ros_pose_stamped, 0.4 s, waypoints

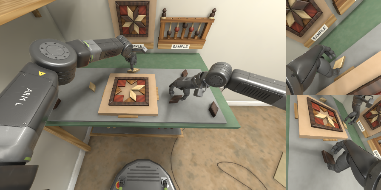R 467 -178 63, 0 0 -100, 65 76 0, 42, tips 15 18 124, 24 75 126, 6 76 126, -10 40 66, -21 39 59. L 719 74 64, 0 0 -100, -99 11 0, 43, tips 15 -18 124, 24 -76 125, 6 -76 125, -10 -40 66, -22 -39 60. Base. Head 1 47. Camera 109 -1 516, 62 1 -78, 1 -100 0
right_pose: {position: {x: 0.4668, y: -0.1784, z: 0.0626}, orientation: {x: 0.347, y: 0.938, z: -0.002, w: 0.000}}
right_gripper: {position: 0.0423}
right_thumb: {thumb_x: 0.0148, thumb_y: 0.0182, thumb_z: 0.1243}
right_index: {index_x: 0.0241, index_y: 0.0752, index_z: 0.1255}
right_middle: {middle_x: 0.0060, middle_y: 0.0758, middle_z: 0.1256}
right_ring: {ring_x: -0.0102, ring_y: 0.0400, ring_z: 0.0660}
right_little: {little_x: -0.0213, little_y: 0.0395, little_z: 0.0591}
left_pose: {position: {x: 0.7187, y: 0.0740, z: 0.0642}, orientation: {x: -0.667, y: 0.745, z: -0.001, w: 0.002}}
left_gripper: {position: 0.0430}
left_thumb: {thumb_x: 0.0151, thumb_y: -0.0180, thumb_z: 0.1242}
left_index: {index_x: 0.0240, index_y: -0.0761, index_z: 0.1250}
left_middle: {middle_x: 0.0060, middle_y: -0.0760, middle_z: 0.1253}
left_ring: {ring_x: -0.0102, ring_y: -0.0404, ring_z: 0.0662}
left_little: {little_x: -0.0215, little_y: -0.0389, little_z: 0.0597}
base: {forward: 0.0000, left: 0.0000, turn_left: 0.000}
head: {pan: 0.013, tilt: 0.824}

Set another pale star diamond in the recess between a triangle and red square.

right_pose: {position: {x: 0.4669, y: -0.1785, z: 0.0626}, orientation: {x: 0.347, y: 0.938, z: -0.002, w: 0.000}}
right_gripper: {position: 0.0425}
right_thumb: {thumb_x: 0.0150, thumb_y: 0.0181, thumb_z: 0.1243}
right_index: {index_x: 0.0240, index_y: 0.0752, index_z: 0.1255}
right_middle: {middle_x: 0.0060, middle_y: 0.0758, middle_z: 0.1255}
right_ring: {ring_x: -0.0102, ring_y: 0.0399, ring_z: 0.0659}
right_little: {little_x: -0.0210, little_y: 0.0395, little_z: 0.0592}
left_pose: {position: {x: 0.7180, y: 0.0737, z: 0.0376}, orientation: {x: -0.667, y: 0.745, z: 0.002, w: -0.002}}
left_gripper: {position: 0.0427}
left_thumb: {thumb_x: 0.0152, thumb_y: -0.0174, thumb_z: 0.1242}
left_middle: {middle_x: 0.0060, middle_y: -0.0753, middle_z: 0.1252}
left_little: {little_x: -0.0214, little_y: -0.0389, little_z: 0.0597}
base: {forward: -0.0001, left: 0.0000, turn_left: 0.000}
